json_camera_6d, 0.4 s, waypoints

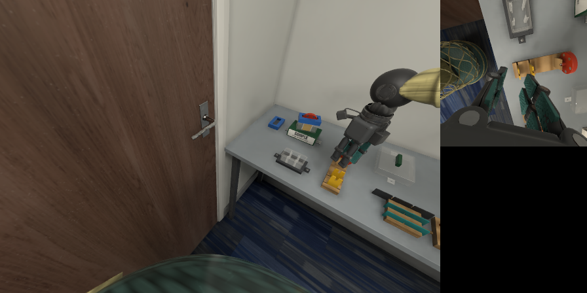R 407 34 561, 0 73 68, 93 -25 28, 36. Camera 583, 0 -73 -68
{"arm": {"position": [0.407, 0.034, 0.561], "rotation": [-0.377, -0.630, 0.679, 0.926, -0.253, 0.280], "gripper": 0.036}}

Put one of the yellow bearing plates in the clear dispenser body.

{"arm": {"position": [0.432, 0.081, 0.605], "rotation": [-0.762, -0.439, 0.476, 0.648, -0.515, 0.561], "gripper": 0.036}}
